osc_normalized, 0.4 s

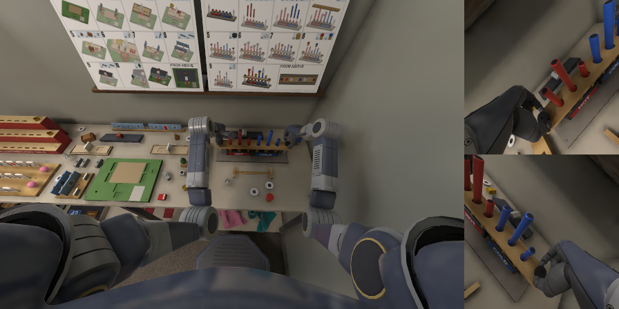R 574 -251 110, 0 1 -100, 96 29 0, 10, tips 15 29 124, 15 64 125, 7 45 63, -10 43 56, -22 42 51. L 575 73 111, 0 0 -100, -96 27 0, 10, tips 19 -29 124, 15 -63 125, 6 -45 63, -10 -43 56, -22 -41 51. Base. Camera 105 1 700, 56 2 -83, 3 -100 0

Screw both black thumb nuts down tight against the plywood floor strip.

[-0.002, 0.006, -0.001, 0.001, 0.000, -0.230, 1.00, 0.000, 0.000, 0.000, -0.003, 0.006, 0.005, 0.000, 0.000, 0.000, 0.000, 0.000, 0.000, 0.000, 0.000, 0.000, -0.003, 0.002, 0.001, 0.000, 0.000, 0.000, 0.73, 0.036, 0.203, 0.076, -0.037, -0.197, 0.081, 0.000, 0.000, 0.000, 0.000, 0.000, 0.000, 0.000, 0.000, 0.000, 0.000, 0.000, 0.000]
